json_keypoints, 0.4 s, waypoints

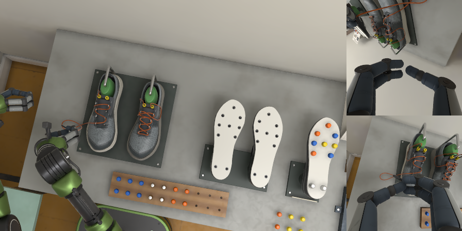R 539 170 194, 56 -11 -82, 18 -95 25, 0, tips 0 -5 129, 12 5 131, -12 4 130. L 626 311 212, 46 -69 -56, 39 72 -57, 4, tips 0 11 130, 12 -10 131, -12 -9 131. Base. Camera 489 -206 1452, 13 4 -99, 19 -98 -1
{"right": {"points": [472.1, 182.9, 293.0, 537.2, 179.1, 191.7, 540.9, 160.1, 196.7], "thumb": [0.0, -4.8, 128.8], "index": [11.5, 5.0, 131.4], "middle": [-11.5, 3.8, 130.3]}, "left": {"points": [570.7, 393.8, 278.6, 630.8, 319.7, 204.8, 621.7, 302.6, 218.3], "thumb": [0.0, 11.1, 129.8], "index": [11.5, -9.8, 130.9], "middle": [-11.5, -9.2, 130.8]}, "base": [0.0, 0.0, 0.000]}

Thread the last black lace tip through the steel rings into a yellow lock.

{"right": {"points": [480.9, 132.3, 242.7, 539.9, 116.3, 138.9, 542.9, 97.7, 145.5], "thumb": [0.0, -3.7, 128.2], "index": [11.5, 2.9, 129.2], "middle": [-11.5, 1.8, 128.9]}, "left": {"points": [569.9, 385.0, 275.5, 628.0, 309.7, 201.4, 618.8, 292.9, 215.1], "thumb": [0.0, 11.0, 129.8], "index": [11.5, -9.5, 130.7], "middle": [-11.5, -9.1, 130.9]}}
